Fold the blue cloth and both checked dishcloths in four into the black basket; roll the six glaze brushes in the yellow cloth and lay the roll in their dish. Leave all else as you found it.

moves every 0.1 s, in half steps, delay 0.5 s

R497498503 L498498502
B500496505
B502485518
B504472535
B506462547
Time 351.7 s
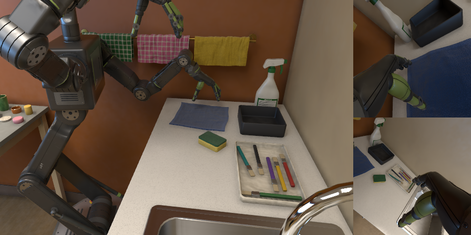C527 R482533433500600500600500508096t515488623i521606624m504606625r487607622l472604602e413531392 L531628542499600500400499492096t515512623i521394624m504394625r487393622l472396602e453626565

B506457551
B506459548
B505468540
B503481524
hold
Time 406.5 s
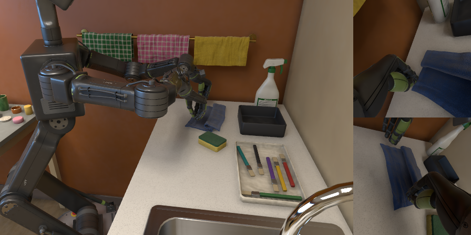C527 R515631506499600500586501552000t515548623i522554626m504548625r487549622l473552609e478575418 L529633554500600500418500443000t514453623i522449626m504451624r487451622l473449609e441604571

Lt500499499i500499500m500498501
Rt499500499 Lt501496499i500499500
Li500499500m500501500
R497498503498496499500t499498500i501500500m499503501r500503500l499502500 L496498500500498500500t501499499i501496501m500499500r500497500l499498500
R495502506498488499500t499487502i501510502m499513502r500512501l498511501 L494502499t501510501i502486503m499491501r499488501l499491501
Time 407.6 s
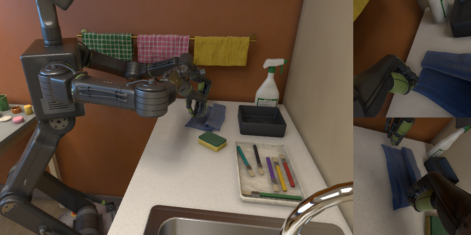C527 R515631506500600499583501555000t514541623i523556627m503554626r487555622l472557610e478574418 L529633554500600500418499442000t513460623i522449626m503446626r487445622l472444609e441604571

R495510506500480500500i499499500r500501500 L494512499500498500500
R495510506500480500500i499499499m501500500 L494512499500496500500t501499501i499500500
R496512505500480500500 L494512499i499500500
R493512506502480501500 L495512498500496500500
R494512504500480500500 L495512498
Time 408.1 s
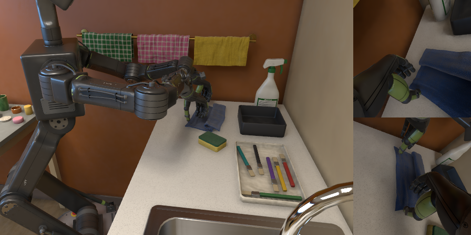C527 R514634509500600499571500570045t514517624i522577626m503576625r488576622l472578609e478576417 L529636553500600500421500439045t514484624i522422627m504425625r488425621l472422609e441606570

R496512505501482498500 L495514498500498500500
R496514505501486498500 L496514500500498500500
R496518505500490500500 L496516500500498500500
R496520505499492502500 L496520500500498500500
R496524505499492502500 L496526500
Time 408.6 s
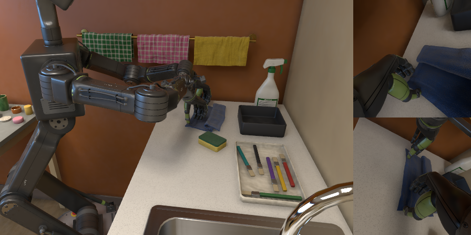C527 R514638510500600500556501583044t515517624i521576625m504576625r488577622l472579609e478578417 L528640552500600500423500437044t515483625i521424625m504424625r488423622l473421609e440608569

R495524502497494501500 L496524500499498502500
R496518500t501502501m500502501 L497518503t501501500
R498514499t501504500i500499500m500500501r500494500l500494500 L498514504i501501500m501501500
R498512499t501510499i500496500m500499500 L497512503
R496510498t502515498i500493500m500497500r500495500 Lt502502500i500501500
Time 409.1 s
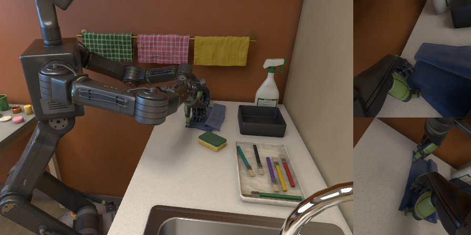C527 R513641511501600500546500589044t515517624i521576625m504575625r488577622l472579609e478580418 L527643552500600500424500435044t515483625i521423625m504424625r488423622l473421609e440609568

R496508498t501511499i500495500r500497500l500498500 L495510502i500501500
Rt501504500r500497500l500497500 L496508500
R495506496t500499501i500498500m500498501r500496500l500496500 L496506500t501501501
Rt500497501r500496500l500496500 Lm500499501
Rr500497500l500497500 Lm499499501
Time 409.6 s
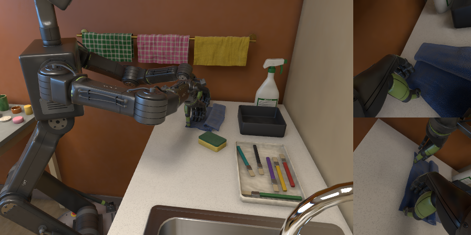C527 R513641512501600500543500590041t514518624i521575625m504574624r488572622l472574609e478581419 L527643552500600500424500435043t514482624i521424625m504424625r488423622l473421609e440609568

Rm500498500r500498500l500498500
Rt500498500l500498500
Rt500497500r500499500 Lm500499500
Li499500500
Lt502502500
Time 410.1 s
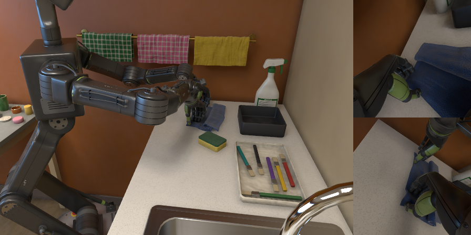C527 R513641512501600500543500590028t516528623i520571625m504571625r488568622l472570609e478581419 L527643552500600500424500435043t515483624i521424625m505425625r488423622l473421609e440609568

Rt500500501i500498500 Lt501500500r500505500l500505500
R496506498t500507499i500494499m500498500 L496506500t501490499i500505500m500503500r500506500l500506500
R498506499t501516496i500490498m500495499 L494506499t501479496i500510499m500506499
Rt503526491i500484496m500492498r500499500 L494506499t503467490i500517497m500509498
R498506499t503525490i500484496m500492498r500498500l500498500 L494506499t503465486i500519495m500511497r500504500l500504500
R497504501t501515494m500494499r500497500l500497500 L494504499t502480492m500509498r500506500l500506500
R497504501t501508497i500492498r500497500l500496500 L492502498t500498501i500506499m500505500r500507500l500507500
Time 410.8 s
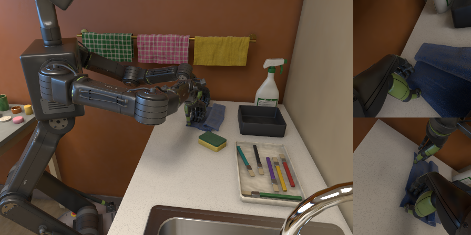C527 R513641512501600500543500590029t515525624i520570625m504569625r488565622l472566609e478581419 L527643552500600500424500435043t515482624i520424625m504424625r488426622l473424609e440609568

R497504501t500506499i500493499m500497500r500496500l500496500 L492504498t499506504i500504499m500501501r500506500l500506500
Rt500504500i500494499 L494506499t499507504i500502500r500504500l500504500
R499506502t500503500m500498500r500497500l500497500 L494506499t499509503i500498501m500499501r500501500l500501500
R498506504t500502500i500495499m500498500r500497500 L494506499t499512504i500496502m500498502r500499500l500499500
Rt500502500l500498500 L494506499t499513504i500495502m500498502r500497500l500497500
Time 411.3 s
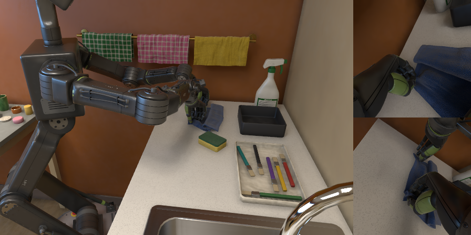C527 R514641512501600500543500590002t517543619i521560623m504561623r488562621l472564609e478581419 L526643551500600500424500435000t517450616i521439623m504437622r488434622l473432609e439610568

R498506504t500504499i500495499m500498500 L492508498t499508503i500497502m500500502r500499500l500499500
Rt501511496i499492498m500496500r500499500l501499500 L492508498t501495499i500501500m500500501r500503500l500503500
R498506504t502515494i499490497m500496499l501499500 Lt502482494i500508498m500504499r500504500l500504500
Rt502521491i499487495m500494498r500499500l500498500 L494510499t504470486i499515494m500508496r500504500l500504500
R498506504t503525488i499484494m500493498r500498500 L495506498t504474486i499514494m500508496
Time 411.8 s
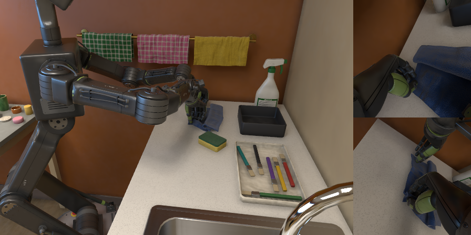C527 R514641513501600500543500590002t516541621i521558624m504559623r488557622l472559609e479581420 L526643550501600500424501435008t515462622i521440624m504438624r488437622l473435609e439610568

R498504504t503525487i499484493m500493497l500498500 L493506497t503480489i499513495m500507497r500502500l500502500
Rt504527486i500482493m501492497r500498500 L492506498t504483491
R499506502t504528485i500481492m501492497r500498500l500498500 L492506498i500515494r500502500l500502500
R497498501500500500500t504528485 L499498502500500500500t500515507i501499502m500499503
Rt504529485i500480492m500491496 Li501500502
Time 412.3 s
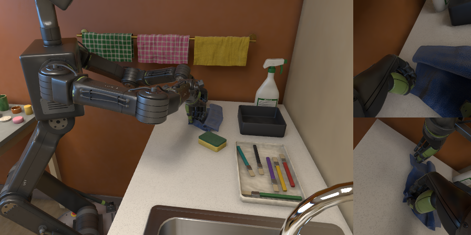C527 R514641513501600500543500590001t516541622i520557625m504557624r488555622l472557609e479581421 L525643550500600500424500435000t515450618i520443623m504442623r488441622l473439609e439611568

Rr500499500l500499500 Li501501501
Rl500499500 Lt501495499i500502499m501501500r500503500l500503500
Rt500529484m500491496r500498500l500498500 Lt503479491i500509496m501506497
Rt499525488i490484494m500493498 Lt504471485i499513494m501508496r500503500l500503500
Rt498518493i490488496m501495499 L497502501t503483492i499509497m500504498
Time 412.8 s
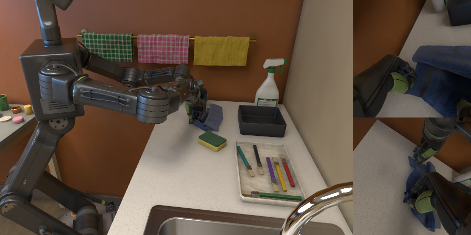C527 R514641514501600500542500591000t515542622i517558625m504556624r488553622l472554609e479581421 L525643549501600500424501435000t515453621i520442625m504444624r488443622l473441609e438611568

R497502501t498512495i493489496m501497499r500499500l500499500 L497504501t503492497i499506498m500501500
R498506499t499508497i498488496m501497499r500498500l500498500 Lt502495498i500505498
Rt498505499i499490497m500498500 Lt502496498m500501500
Rt498502500i499492498m500499500 L498506504t502498499i500504499m499500500r500501500l500501500
hold
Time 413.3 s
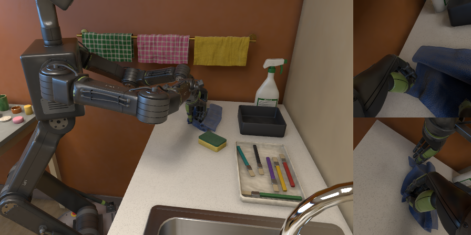C527 R514641514500600500543500590000t518544622i525558626m503553624r488551622l472552609e479581421 L525643549501600500424501435000t514450620i521444624m505447623r488446622l473444609e439611568

Rt499513495i498486495m501496498 L497506501t503487494i499508497m500503499
Rt501526487i497479491m501492496 Lt505475486i499515494m501506497
Rt503533481i497475488m501490495 Lt505472483i499516492m501507496
hold
Lt505476485i497516493
Rr500499500 Lt505479487i496513494
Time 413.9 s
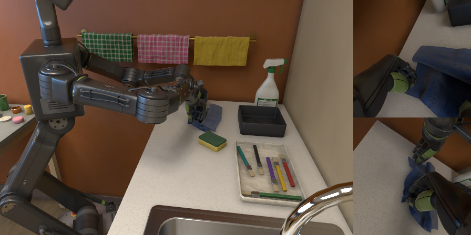C527 R514641514501600500543499590000t518542623i522558627m504553625r488549622l472550609e479581421 L525643549501600500424501435000t515452621i521444624m503446624r488447622l473445609e438611568

R496504500i498474488m501490495l501499500 Lt504485490
L496504500t500519508i498492503m500497502r500501500l500501500
R497498501500500500500 L497498501500500500500t501515508i499496503m500501502r500505500l500505500
Lt501514508m501502502
L498500504i499498503m501504501r500504500
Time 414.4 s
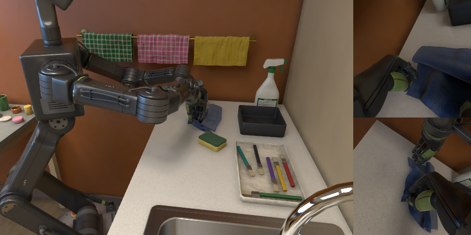C527 R514641514501600500543499590000t519544623i522558627m504552625r488549622l472550609e479581421 L525643549501600500424501434000t515441616i524450622m504447623r488448622l473446609e438611568

Lt501511506i499500502m501505500
Lt501510505i499502501m501505500
Li499504500
R499502502 Lt501508503m501504498
Lt503493497i498511496m501508496
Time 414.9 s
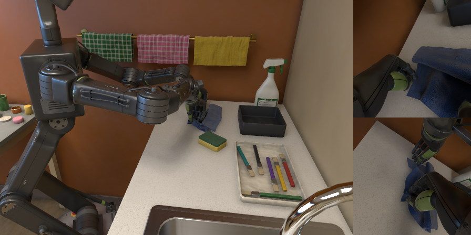C527 R514641514501600501542499591000t518544623i521559627m504552625r488548622l473549609e479581421 L525643549501600500424501435000t514442619i522449623m503448625r488451622l472450610e438611568

R497504501 L497506501t505478488i497520491m501512493
Lt506471483i496524488m502514492
L497506501
Lm500513493
R498506499 Lm502512493
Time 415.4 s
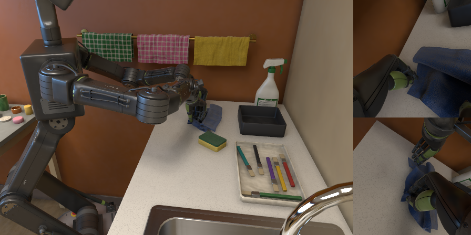C527 R514641514501600501543499590000t518544623i521559627m504552625r488548622l473549609e479581421 L525643549501600500424501435000t514445621i522448626m504451627r488453622l473451609e439611568

L496506500
hold
hold
hold
hold
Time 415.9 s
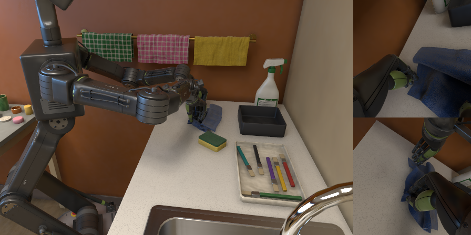C527 R514641514501600501543499590000t518544623i521559627m504552625r488548622l473549609e479581421 L525643549502600500425501434000t513442620i522450625m503453626r488453622l473451609e439611568

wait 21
L497494501500502500500
L496488500
L497484501502504501500
L498482499t506475484i496521490
L496482498500504500500t504489493i498512495m501502497r499493501l498494501
L496488498500504500500t502517503i499493500m500486500r499483501l497482501
L497492501500506500500t501537505i498480500m499476500r500475500l499475500
L496494500500508500500t501536505i499479500m499473502r500482500l501480499
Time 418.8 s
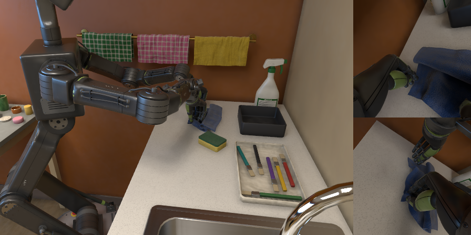C527 R514641514501600501542499591000t518544623i521558627m504552625r488548622l473549609e479581421 L525641549501600501424501435000t514442620i522450626m503453626r488453622l473451609e439611568

L496494500500508500500t502534507i500482501m500481502r501491499l502489499
L496496498500508500500t501518501i499489500m501493500r500494499l501495499
L495496498501508498500
L495496498501508498500r500497500
L495498498500508500500
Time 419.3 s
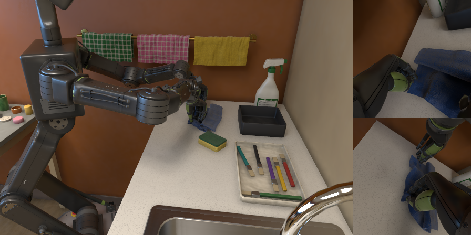C527 R514641514501600501542499591000t518544623i521559627m504552625r488548622l473549609e479581421 L524638549501600501421502439000t513451620i522443624m503439625r487433622l471430610e439610569

L495498498500508500500
L493496497500508500500
L494496495500508500500
L494498495501508498500
L493498497501508498500
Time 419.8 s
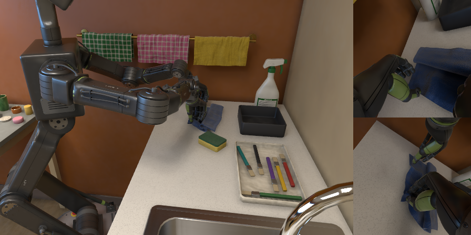C527 R514641514501600501542499591000t518544623i521559627m504552625r488548622l473549609e479581421 L524638548502600502416502446041t515481624i521425625m504425626r487424622l472422609e438611571

hold
L498498499
hold
hold
hold
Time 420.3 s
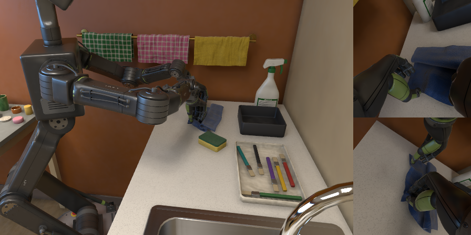C527 R514641514501600501542499591000t518544623i521559627m504552625r488548622l473549609e479581421 L522637547503600502412503452041t515481624i521425625m504425626r487424622l472422609e437612572

hold
hold
L499500502
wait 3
L498502499500502500500
L499508497500508500500
L499514497498510499500
L497514497498510499500
L497514497500510500500
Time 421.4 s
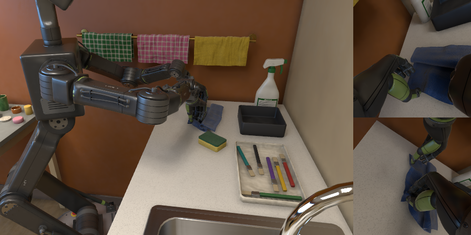C527 R514641514501600501542499591000t518544623i521559627m504552625r488548622l473549609e479581421 L522638546503600502412503453041t515481624i521425625m504425626r487424622l472422609e436612573

L499514497501512498500
L498512499
L498508499500504500500
L498508499
hold
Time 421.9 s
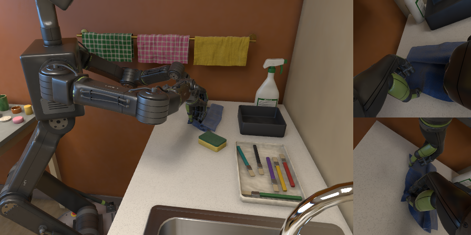C527 R514641514501600501542499591000t518544623i521558627m504552625r488548622l473549609e479581421 L522640545503600501409503459041t515481624i521425625m504425626r487424622l472422609e435614574

hold
Lt500501501
Lm501499499
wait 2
L497506501t500501500
Lm499500501
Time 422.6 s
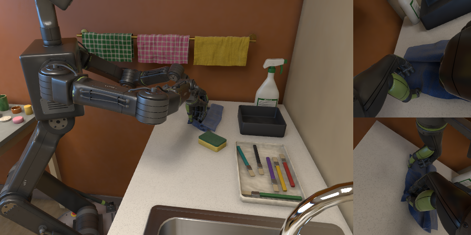C527 R514641514501600501543499590000t518544623i521559627m504552625r488548622l473549609e479581421 L523642545503600501406503465041t515481624i521425625m504425626r487424622l472422609e434614574

hold
hold
hold
L497508503500498496500
L497508503501498494500
hold
L497508501
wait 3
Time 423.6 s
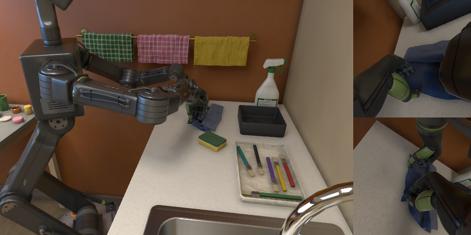C527 R514641514501600501542499591000t518544623i521559627m504552625r488548622l473549609e479581421 L523642545505600501407505465042t515482624i521425625m504425626r487424622l472422609e434615574

hold
hold
L497508501501500503500
L499508502498500508500t501500501
L499506502497500507500
L497506501498500504500
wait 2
Lt501501500m501500500
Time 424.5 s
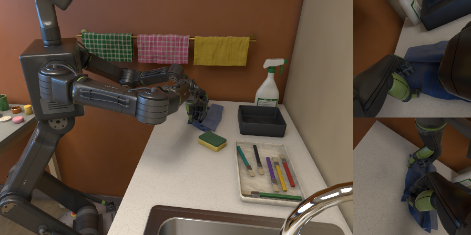C527 R514641514501600501543499591000t518544623i521559627m504552625r488548622l473549609e479581421 L523642545504600501407504465042t515481624i521425625m504425626r487424622l472422609e434615574

L497508501
hold
Lt501501500
hold
Lt501501500
Lt501501500
Lt501501500
L497508501499500502500t501501500i500501500m499500500
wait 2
Lt501496500i500502500m500501500r500506500l500506500
Lt501487498i500506499m500503499
Lt502480496i500510498m500505499
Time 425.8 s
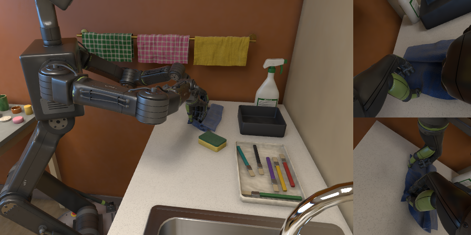C527 R514641514501600501543499591000t518544623i521559627m504552625r488548622l473549609e479581421 L523643545501600500406501465042t515482624i521425625m504425625r487424622l472422609e435614574

Lt501483496i500509498m500505499r500503500l500503500
Lt501488497i500508499m500505500r500504500l500504500
Lt500498500i500504500r500504500l500505500
L495506502t499504502i500501501r500504500l500504500
Lt499506503m500501501r500504500l500504500
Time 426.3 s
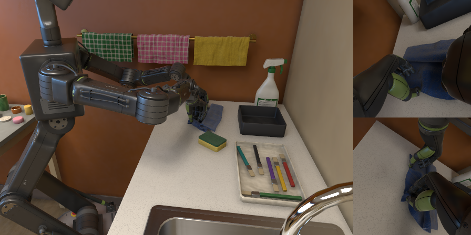C527 R514641514501600501543499591000t518544623i521559627m504552625r488548622l473549609e479581421 L523643545501600499406500465032t515475624i521429625m504427624r487429622l472427609e435614574

L496508500t499506502l500503500
Lr500503500l500503500
Lt500504501i500499501r500501500l500501500
Lt500506501i500497501m500498501r500497500l500497500
Lt499509502i500495501m500497501r500493500l500493500
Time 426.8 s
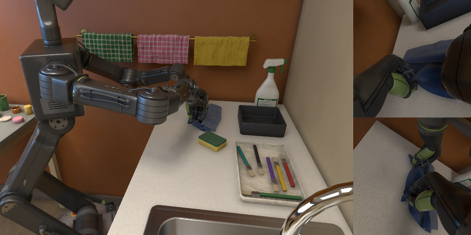C527 R514641514501600501542499591000t518544623i521559627m504552625r488548622l473549609e479581421 L523643545501600499406501465014t516464622i521436624m504433624r487435622l472433609e435614574

Lt499509502i500494501m500496501r500493500l500493500
L497510503t499508502i500494501
L497510503t500508501i500494500m500496501r500498500
Lt500509501i500495500
hold
L495508502t500497500i500501500m501500500r500505500l500505500
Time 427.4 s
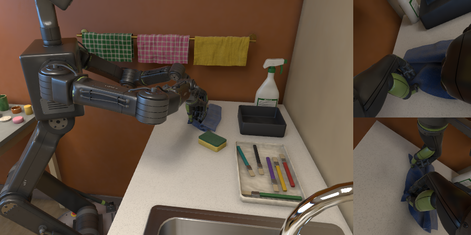C527 R514641514501600501543499590000t518544623i521559627m504552625r488548622l473549609e479581421 L523643545501600499406501465021t515470623i521435625m504433624r487433622l472431609e435614574

Lt501485497i500507499m500503499
Lt502474492i500513497m500507498
Lt503473489i500515496m500508498
L497506501t502481492i499512497m500506499r500502500l500502500
L497506501t501491497i499508499r500503500l500503500
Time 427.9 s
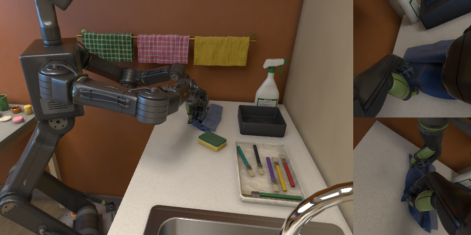C527 R514641514501600501543499591000t518544623i521559627m504552625r488548622l473549609e479581421 L523643545501600499406501465030t515475624i521429625m504430625r487430622l472428609e435614574

Lt501496499i500505499m500502500
Lt500499501i500504500m500501501r500503500l500503500
L497508501t500501501i500503500
Lt500506502i500501500m500500501r500499500l500499500
Lt499508503i500498501m500498501r500502500l500501500
Lt500501501i500501500m500499501l500502500
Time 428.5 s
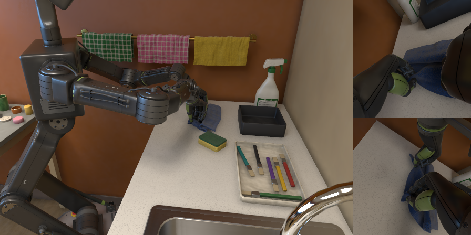C527 R514641514501600501542499591000t518544623i521559627m504552625r488548622l473549609e479581421 L523643545501600499406501465002t516455620i520439624m504437623r487437622l472435609e435614574

Lt501494498i500503499m500501500
Lt501493498
Lt501488495i500507498m500503499
Lt502481492i500510497m500504499
Lt503474487i499515495m500506498
Lt504473485i499516494m500507498
